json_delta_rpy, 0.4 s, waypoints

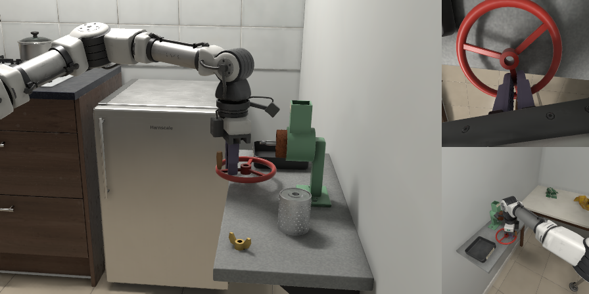R 754 164 37, 0 0 -100, 34 -94 0, 7. Base. Camera 811 -800 421, -8 94 -33, 100 9 1

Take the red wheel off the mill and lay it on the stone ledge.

{"arm": {"position": {"x": -0.4, "y": 0.4, "z": -4.8}, "rotation": {"roll": 0.1, "pitch": -0.2, "yaw": 0.0}, "grip": 0.00}, "base": {"forward": 0.2, "left": -0.1, "turn_left": 0.0}}
